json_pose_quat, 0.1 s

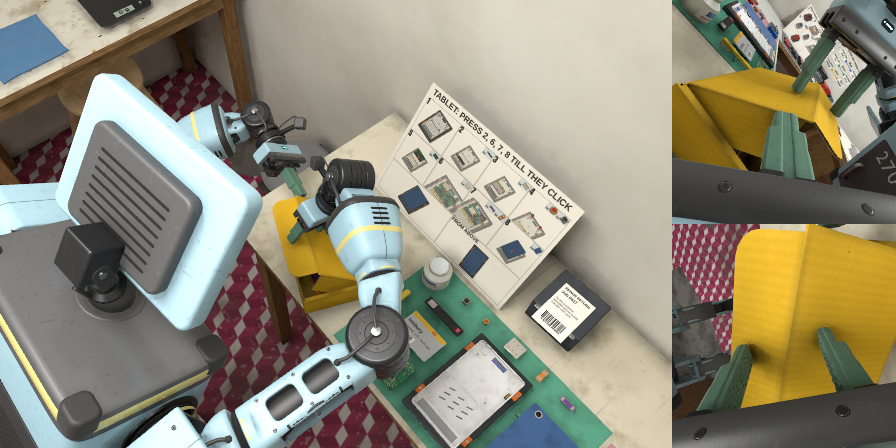R 494 23 159, -33 26 -91, 94 -1 -35, 62. L 550 121 135, -19 -97 -13, -74 5 67, 0. Base. Camera 146 -500 1261, 32 39 -86, 77 -64 0
{"right": {"position": [0.494, 0.023, 0.159], "rotation": [0.212, -0.711, -0.670, 0.034], "gripper": 0.062}, "left": {"position": [0.550, 0.121, 0.135], "rotation": [0.626, 0.656, -0.367, 0.207], "gripper": 0.000}, "base": [0.000, 0.000, 0.000]}

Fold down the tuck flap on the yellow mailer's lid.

{"right": {"position": [0.494, 0.023, 0.158]}, "left": {"position": [0.549, 0.123, 0.135], "rotation": [0.631, 0.659, -0.361, 0.193], "gripper": 0.001}}
